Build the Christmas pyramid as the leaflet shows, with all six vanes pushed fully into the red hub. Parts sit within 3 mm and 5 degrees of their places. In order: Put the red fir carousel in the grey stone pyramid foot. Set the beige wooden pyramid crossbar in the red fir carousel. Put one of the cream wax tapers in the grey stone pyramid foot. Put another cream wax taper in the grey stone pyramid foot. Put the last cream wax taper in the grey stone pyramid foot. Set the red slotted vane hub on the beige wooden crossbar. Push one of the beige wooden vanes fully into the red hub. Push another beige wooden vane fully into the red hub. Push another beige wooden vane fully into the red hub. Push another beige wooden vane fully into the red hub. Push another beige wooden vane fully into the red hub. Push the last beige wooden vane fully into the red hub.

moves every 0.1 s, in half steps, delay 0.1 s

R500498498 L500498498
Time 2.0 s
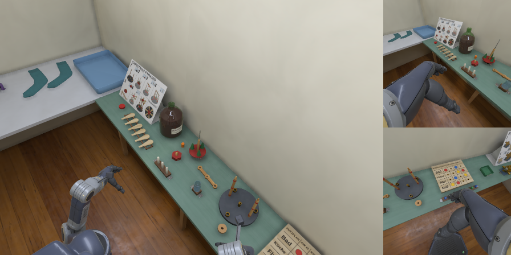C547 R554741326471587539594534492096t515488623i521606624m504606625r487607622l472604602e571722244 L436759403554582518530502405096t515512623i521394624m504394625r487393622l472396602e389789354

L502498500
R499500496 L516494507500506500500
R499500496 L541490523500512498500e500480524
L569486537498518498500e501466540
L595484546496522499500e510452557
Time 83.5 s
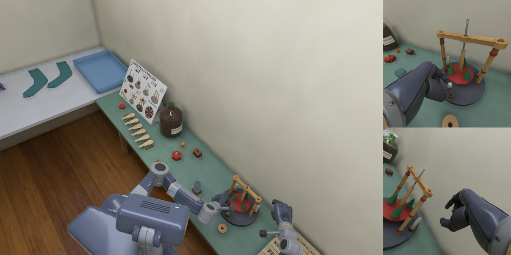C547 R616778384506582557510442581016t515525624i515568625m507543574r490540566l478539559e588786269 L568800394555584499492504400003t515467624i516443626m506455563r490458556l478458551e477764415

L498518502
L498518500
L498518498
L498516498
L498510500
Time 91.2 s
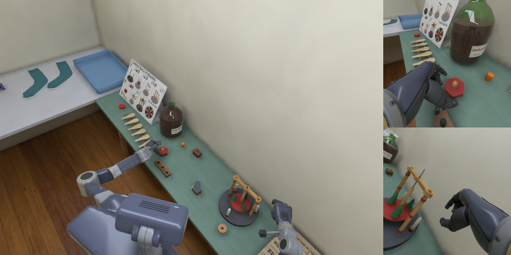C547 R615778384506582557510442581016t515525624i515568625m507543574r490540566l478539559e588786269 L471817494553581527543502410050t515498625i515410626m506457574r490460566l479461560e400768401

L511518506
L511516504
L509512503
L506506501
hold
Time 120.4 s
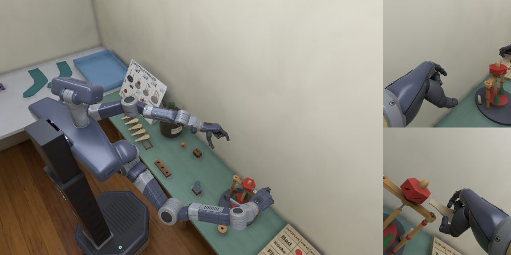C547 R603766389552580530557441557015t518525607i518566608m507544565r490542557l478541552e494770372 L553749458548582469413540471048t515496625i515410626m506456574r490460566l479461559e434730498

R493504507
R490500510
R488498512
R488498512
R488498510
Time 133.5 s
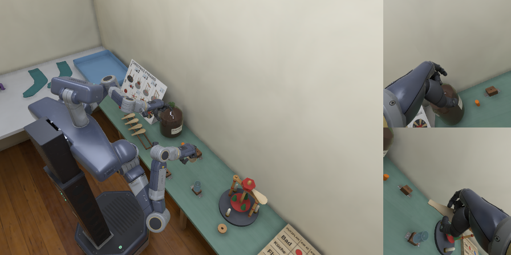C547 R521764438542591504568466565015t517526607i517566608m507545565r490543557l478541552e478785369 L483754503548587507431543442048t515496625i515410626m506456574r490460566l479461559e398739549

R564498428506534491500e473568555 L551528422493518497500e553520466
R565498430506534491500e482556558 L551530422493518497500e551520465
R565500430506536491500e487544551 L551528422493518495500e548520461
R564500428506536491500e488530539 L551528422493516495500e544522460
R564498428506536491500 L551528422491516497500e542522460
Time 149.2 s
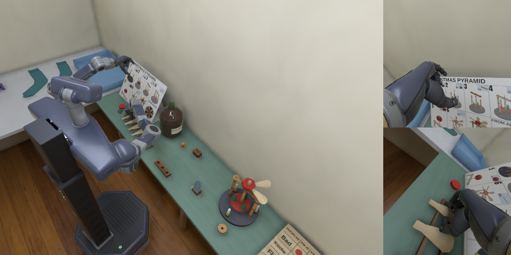C547 R409826572500600501443499582015t518525607i518566608m507544571r490540563l479539557e461768482 L416741601552582524477541412048t515496625i515410626m506456574r490460566l479461559e317750544

R500480498
R502474498m500500497r500501497l500500498
R499470496
R499474496
R500484498m500501498r499501499l500501499
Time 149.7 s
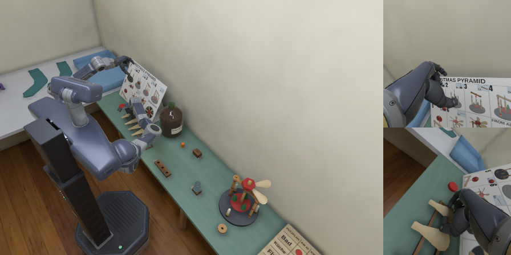C547 R409820572500600501443499582014t518526607i518566608m507544566r490541559l479540554e462766482 L416741601552582524477541412048t515496625i515410626m506456574r490460566l479461559e317750544

R500492498
hold
hold
R511484484502504500500e527494493
R525470467502510498500e552492483
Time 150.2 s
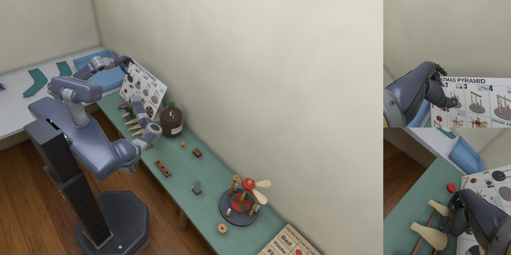C547 R409818572500600501443499582015t518526607i518566608m507545565r490541558l478541553e465765482 L415742601552582524477541412048t515496625i515410626m506456574r490460566l479461559e317750544

R542454450504516497500e572492471 L501496496
R550442438505522495500
R553438432505524493500
R553438432503524493500
R555438431503522493500
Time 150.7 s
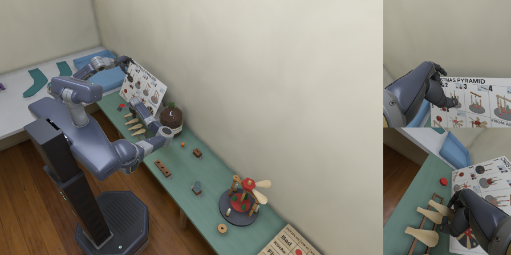C547 R422804557504600506459497591015t518526607i518566608m507545565r490541558l478541553e485763472 L416741601552582524477541412048t515496625i515410626m506456574r490460566l479461559e317750544

R555436431503522493500e554476462
R555436433503524495500e549470465
R555436433503524493500 L503498493
R555436433503524493500 L513502480500504500500
R555436431503524493500 L526506461500508500500
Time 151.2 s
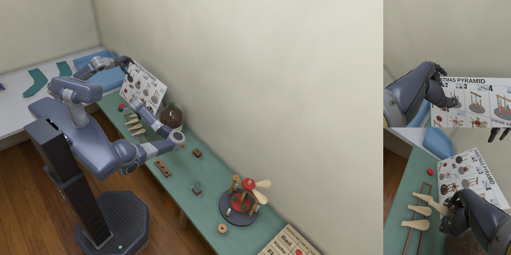C547 R437787539511599509480494598015t518526607i518566608m507545565r490541558l478541553e498757461 L416741600552582524477541412048t515496625i515410626m506456574r490460566l479461559e318750544

R557438431503524493500e534468464 L540512438500510500500e509502506
R557438431503524493500e534464462 L551516420500514500500e516500509
R559444429503524493500e532468460 L556516415500516500500e522504512
R560450426503526493500e529474454 L560518412500516500500e530504519
R564458424503526493500e528478450 L560518412500516500500e536502520
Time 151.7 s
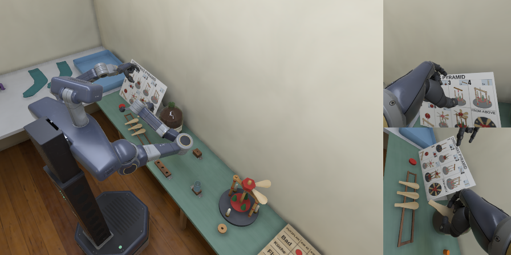C547 R453771521519598510503489599015t518526607i518566608m507545565r490541558l478541553e507749449 L429746581555582518466541415048t515496625i515410626m506456574r490460566l479461559e322751547

R563464422503528493500e527482445 L558518413500516500500e545502523
R565470422505528491500e529470432 L558518413500516500500e551500524
R567478419505528491500e531442409 L558518413500516500500e557500525
R569486417505530493500e526440394 L558518413500516500500e561496524
R569492417505530493500e514448386 L558518413500516500500e567494523
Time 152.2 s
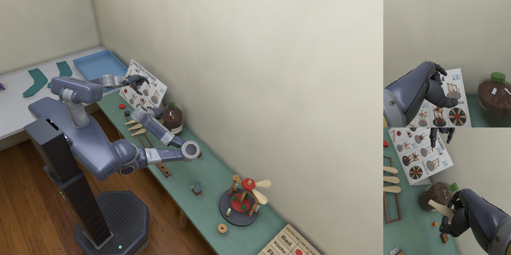C547 R472763499528596509528483595015t517526607i518566608m507545565r490541558l478541553e515738426 L445751557557582509454541421048t515496625i515410626m506456574r490460566l479461559e336752553

R567496419505528493500e505472389 L558518413500516500500e575496521
R565500420503528493500e495496391 L558518415500516500500e580498516
R567500419505530493500e485488381 L558516415500516500500e586498513
R567500419505530493500e472494377 L556518415500516500500e587498507
R567500419505528493500e465518384 L556518413500516500500e590500503
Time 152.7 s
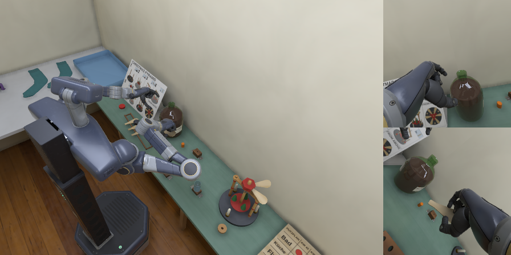C547 R491763477536593505552476582015t517526607i518566608m507545565r490541558l478541553e512734393 L462756534557582501443541429048t515496625i515410626m506456574r490460566l479461559e358751558

R565498422505528491500e454534388 L556518415500514500500e591500496
R565498420505530491500e445536396 L556520415500514500500e592502490
R565500420505530493500e436542402 L556518415500516500500e590504482
R565500422505530493500e433558416 L556518415498516500500e588504479
R565498422506528491500 L556518415500516500500e583502473
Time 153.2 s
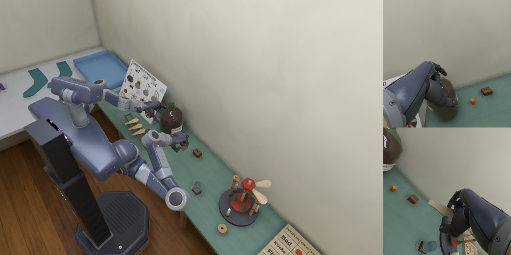C547 R510762455542591499570468564015t517526607i518566608m507545565r490541558l478541553e496746365 L478762510557582492433541438048t515496625i515410626m506456574r490460566l479461559e384751554

R567498421506528491500 L556518415500516498500e578504468
R567498421505530493500e435574465 L554516415500516498500e577504464
R565498422505530493500e449604497 L554516415500516500500e574506461
R565498422506530491500e456610514 L557518417500516500500e567506456
R565498422505530491500e462600527 L557518417500516498500e565506454
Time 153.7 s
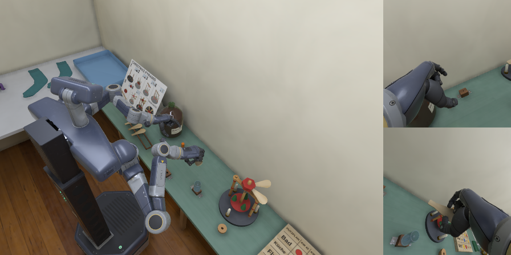C547 R530762432547588492582459540015t517526607i518566608m507545565r490541558l478541553e478769358 L494767486554582484424540449048t515496625i515410626m506456574r490460566l479461559e405752543

R565498422505528491500e470590538 L555518417500514498500e560504449
R565498422505528491500e480580546 L554518415500514498500e557504445
R565498422506530491500e489568553 L556516415500516498500e553504442
R566498423506530491500e498556557 L557516417498516500500e548502441
R566498423505530491500e506546558 L555518417498516500500e546502437
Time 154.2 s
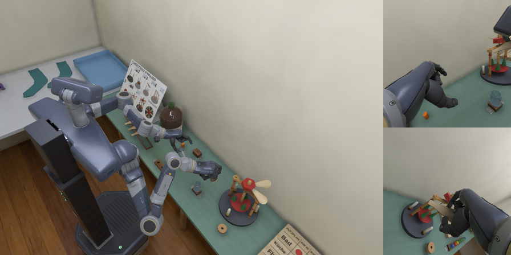C547 R549762410550585484587452514014t517526607i518565608m507545565r490541558l478541553e473790370 L511772462552582476417541461048t515496625i515410626m506456574r490460566l479461559e420752527

R566496423505530491500e514536558 L553516420500516498500e542500436
R566496423506530491500e516520544 L550514426500514498500e536500437
R568498423506528491500 L537508445500510498500e526502449
R566496425505528491500 L520504466500506498500e515500469
R560498447505524491500 L508500486
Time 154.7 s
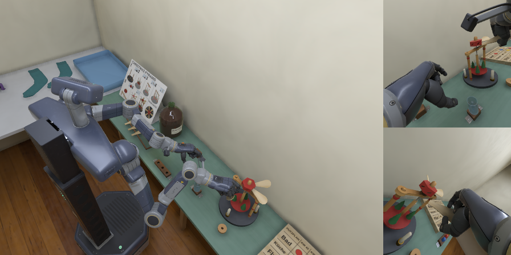C547 R568763388549583474584447487014t517526607i518565608m507545565r490541558l478541553e478793378 L524777442548582470413540471048t515496625i515410626m506456574r490460566l479461559e429752513

R552502473505520491500 L500498498
R536504500501512494500
R518504519
R505502517
hold
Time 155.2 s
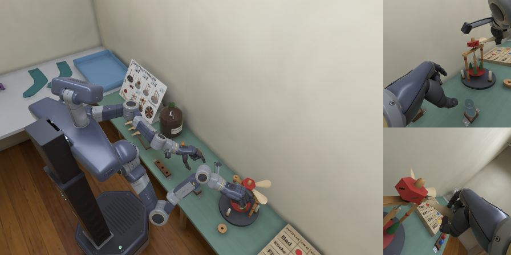C547 R578765384548582470580444476014t517526607i518565608m507545565r490541558l478541553e482792381 L525777442549582469413541471048t515496625i515410626m506456574r490460566l479461559e429752513

hold
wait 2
R496496501
R494496503 L494498503
R494496503
hold
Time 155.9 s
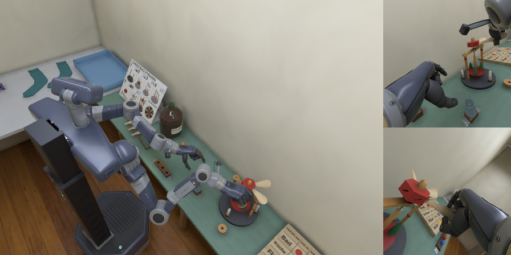C547 R578765385549582470579444476014t517526607i518565608m507545565r490541558l478541553e482792381 L524777442549582469413541471048t515496625i515410626m506456574r490460566l479461559e429752513

hold
hold
R498500502508496499500
R501502504514494498500
R501502506512494498500
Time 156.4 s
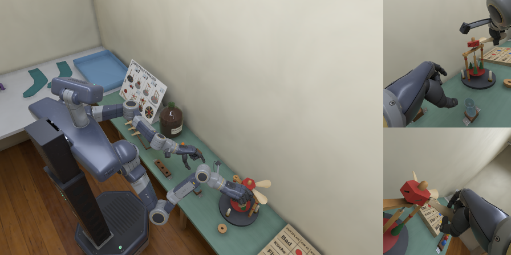C547 R578766385550583475579445475014t517526607i518565608m507545565r490541558l478541553e481793381 L524777442549582469413541471048t515496625i515410626m506456574r490460566l479461559e429752513

R501500508508496499500
R502500510504498499500
R502500512502498500500
R502500514
R502498514i501496499r500501499l500500499
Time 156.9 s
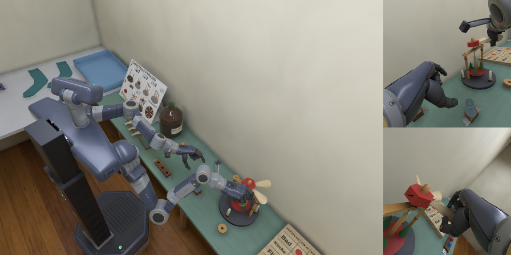C547 R580766389551584480580445475014t517526607i518565608m507545565r490541558l478541553e482793382 L524777442549582469413541471048t515496625i515410626m506456574r490460566l479461559e429752513

R502498514
R502498512
R499498506
hold
hold
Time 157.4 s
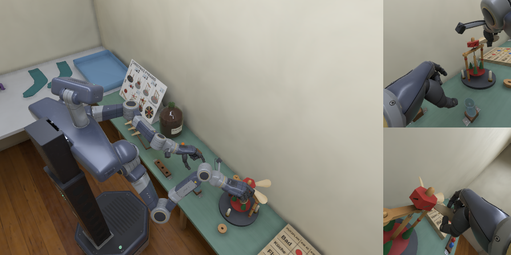C547 R581766391551584480580445475014t517526607i518566608m507545565r490542557l478541552e483793383 L524777442549582469413541471048t515496625i515410626m506456574r490460566l479461559e429752513

R502498500500492500500
R506498497500484500500
R511498496500476500500
R515500495500468500500e489488471
R517498495500464500500
